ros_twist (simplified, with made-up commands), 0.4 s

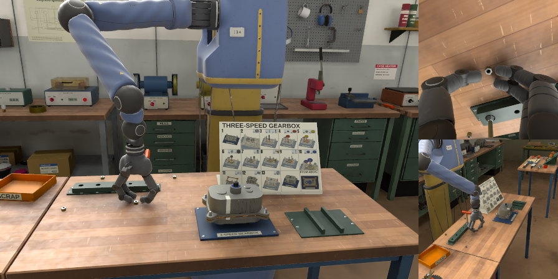R 676 -452 8, 0 -1 -100, -33 -95 1, 22, tips 0 -23 159, 15 22 160, -15 22 160. Base. Camera 1659 -272 552, -95 6 -31, 6 100 2

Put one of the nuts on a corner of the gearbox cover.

twist: {linear: {x: -0.002, y: 0.000, z: -0.022}, angular: {x: 0.00, y: 0.00, z: 0.00}}
gripper: {position: 0.022}
thumb: {thumb_x: 0.000, thumb_y: 0.000, thumb_z: 0.000}
index: {index_x: 0.000, index_y: 0.000, index_z: 0.000}
middle: {middle_x: 0.000, middle_y: 0.000, middle_z: 0.000}
cmd_vel: {linear: {x: 0.000, y: 0.000}, angular: {z: 0.000}}
